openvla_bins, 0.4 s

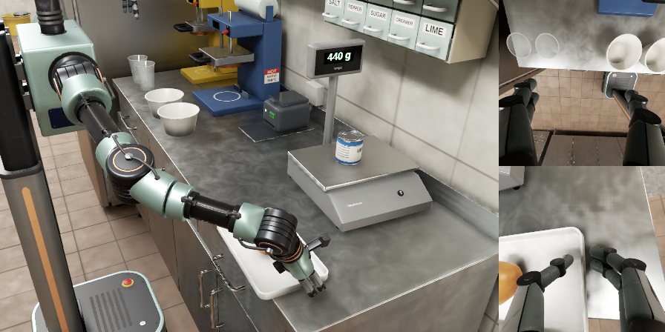R 138 255 1037, 37 56 74, 39 63 -67, 24, tips 0 -21 145, 12 20 146, -12 20 146. L -480 -629 1870, 0 87 49, 45 44 -78, 126, tips 0 75 145, 12 -74 147, -12 -74 147. Camera 761, 0 -87 -49

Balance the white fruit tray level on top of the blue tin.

128 132 130 128 128 128 50 128 128 128 128 128 128 128 128 128 128 128 128 128 128 128 255 128 128 128 128 128 128 128 128 128
